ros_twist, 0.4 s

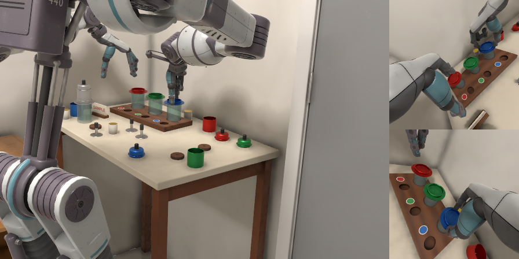R 800 220 108, 1 3 -100, 94 34 2, 35, tips 21 20 153, 22 95 155, 8 56 79. L 762 468 179, 2 1 -100, -87 50 -1, 108, tips 21 6 153, 33 -122 156, 9 -122 154. Base. Camera -803 -813 581, 82 48 -30, 51 -86 4

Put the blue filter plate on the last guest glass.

right_twist: {linear: {x: 0.001, y: -0.001, z: 0.005}, angular: {x: 0.00, y: 0.00, z: 0.01}}
right_gripper: {position: 0.038}
right_thumb: {thumb_x: 0.000, thumb_y: -0.009, thumb_z: 0.000}
right_index: {index_x: 0.000, index_y: 0.003, index_z: 0.000}
right_middle: {middle_x: 0.000, middle_y: 0.000, middle_z: 0.000}
left_twist: {linear: {x: 0.003, y: -0.014, z: 0.189}, angular: {x: -0.01, y: 0.01, z: 0.07}}
left_gripper: {position: 0.085}
left_thumb: {thumb_x: 0.001, thumb_y: -0.018, thumb_z: -0.001}
left_index: {index_x: -0.001, index_y: 0.022, index_z: -0.001}
left_middle: {middle_x: 0.000, middle_y: 0.016, middle_z: 0.000}
cmd_vel: {linear: {x: 0.000, y: 0.000}, angular: {z: 0.000}}
